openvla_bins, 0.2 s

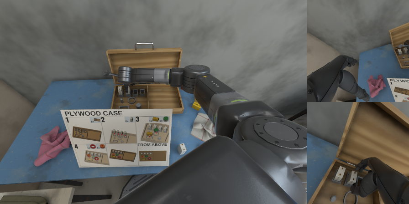R -160 -94 774, -15 58 80, 11 -79 60, 51, tips 15 14 124, 24 79 126, 7 81 125, -10 40 66, -22 39 60. L -399 -87 253, 0 61 79, 50 69 -53, 96, tips 15 12 123, 21 -106 124, 4 -106 125, -13 -107 122, -28 -104 102. Base. Head -30 52. Camera 647, 1 -61 -79

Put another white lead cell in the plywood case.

131 122 110 128 126 121 134 128 128 128 128 128 128 128 128 128 128 128 128 128 128 128 128 128 128 128 128 128 255 128 128 128 128 128 128 128 128 128 128 128 128 128 128 128 128 128 128 128 128
